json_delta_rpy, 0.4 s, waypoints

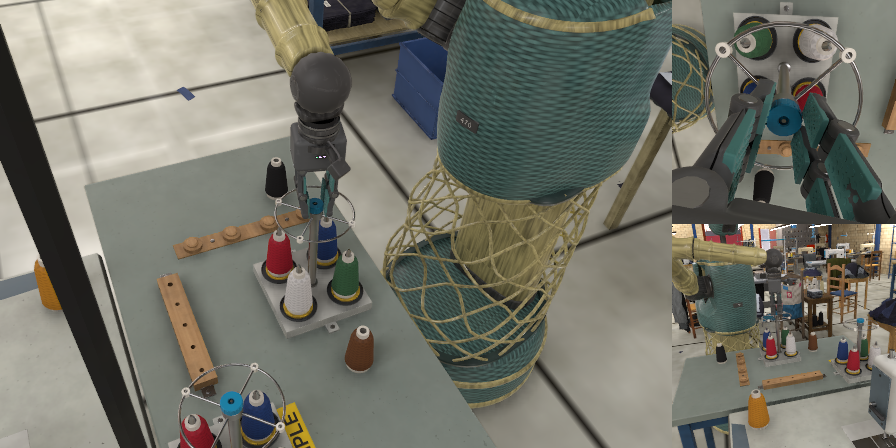R 655 56 244, 0 0 -100, 88 -47 0, 26. Base. Camera 1147 662 980, -47 -52 -71, -78 62 6

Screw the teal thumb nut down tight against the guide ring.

{"arm": {"position": {"x": -1.6, "y": -0.4, "z": 0.9}, "rotation": {"roll": 0.2, "pitch": -0.2, "yaw": -49.9}, "grip": 0.00}, "base": {"forward": 0.5, "left": 0.0, "turn_left": 0.0}}
